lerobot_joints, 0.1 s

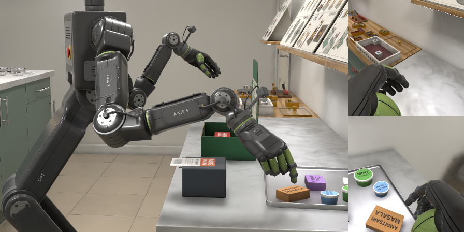R joints -15 42 41 95 28 -66 59, 360 -664 69, 41 10 -91, 23 -97 0, 39, tips 15 10 124, 15 84 125, 6 44 74, -10 40 66, -21 39 60. L joints 30 14 15 112 22 -93 46, 558 301 231, 41 -53 -74, -79 -61 0, 62, tips 15 -9 125, 21 -85 126, 4 -86 125, -12 -86 122, -27 -88 109. Torso joints 434. Base. Camera -244 -1741 415, 29 94 -17, 96 -30 0
{"right_j1.pos": -15.1, "right_j2.pos": 42.0, "right_j3.pos": 41.4, "right_j4.pos": 94.8, "right_j5.pos": 28.0, "right_j6.pos": -65.8, "right_j7.pos": 59.1, "right_grip.pos": 41, "right_thumb_x.pos": 15.3, "right_thumb_y.pos": 9.8, "right_thumb_z.pos": 124.5, "right_index_x.pos": 15.0, "right_index_y.pos": 84.5, "right_index_z.pos": 125.5, "right_middle_x.pos": 6.3, "right_middle_y.pos": 43.8, "right_middle_z.pos": 74.4, "right_ring_x.pos": -9.6, "right_ring_y.pos": 40.1, "right_ring_z.pos": 66.2, "right_little_x.pos": -21.3, "right_little_y.pos": 38.8, "right_little_z.pos": 59.8, "left_j1.pos": 30.1, "left_j2.pos": 14.1, "left_j3.pos": 15.4, "left_j4.pos": 112.5, "left_j5.pos": 21.8, "left_j6.pos": -92.7, "left_j7.pos": 46.0, "left_grip.pos": 64, "left_thumb_x.pos": 15.3, "left_thumb_y.pos": -8.7, "left_thumb_z.pos": 124.8, "left_index_x.pos": 21.0, "left_index_y.pos": -85.3, "left_index_z.pos": 125.5, "left_middle_x.pos": 4.1, "left_middle_y.pos": -85.5, "left_middle_z.pos": 125.4, "left_ring_x.pos": -12.4, "left_ring_y.pos": -85.8, "left_ring_z.pos": 121.7, "left_little_x.pos": -27.1, "left_little_y.pos": -88.0, "left_little_z.pos": 109.1, "t1.pos": 434.1, "forward.pos": 0.0, "left.pos": 0.0, "turn_left.pos": 0.0}

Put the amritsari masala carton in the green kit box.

{"right_j1.pos": -11.1, "right_j2.pos": 42.3, "right_j3.pos": 37.0, "right_j4.pos": 91.9, "right_j5.pos": 25.5, "right_j6.pos": -64.7, "right_j7.pos": 60.6, "right_grip.pos": 41, "right_thumb_x.pos": 15.3, "right_thumb_y.pos": 9.6, "right_thumb_z.pos": 124.5, "right_index_x.pos": 14.9, "right_index_y.pos": 84.7, "right_index_z.pos": 125.5, "right_middle_x.pos": 6.3, "right_middle_y.pos": 43.9, "right_middle_z.pos": 74.5, "right_ring_x.pos": -9.6, "right_ring_y.pos": 40.0, "right_ring_z.pos": 66.2, "right_little_x.pos": -20.7, "right_little_y.pos": 38.8, "right_little_z.pos": 59.1, "left_j1.pos": 30.1, "left_j2.pos": 14.0, "left_j3.pos": 15.4, "left_j4.pos": 112.5, "left_j5.pos": 21.8, "left_j6.pos": -92.7, "left_j7.pos": 46.0, "left_grip.pos": 64, "left_thumb_x.pos": 15.1, "left_thumb_y.pos": -8.6, "left_thumb_z.pos": 124.9, "left_index_x.pos": 21.0, "left_index_y.pos": -85.2, "left_index_z.pos": 124.7, "left_middle_x.pos": 4.0, "left_middle_y.pos": -84.9, "left_middle_z.pos": 125.4, "left_ring_x.pos": -12.5, "left_ring_y.pos": -86.0, "left_ring_z.pos": 121.7, "left_little_x.pos": -27.0, "left_little_y.pos": -87.9, "left_little_z.pos": 109.1, "t1.pos": 434.0, "forward.pos": 0.1, "left.pos": 0.0, "turn_left.pos": 0.0}
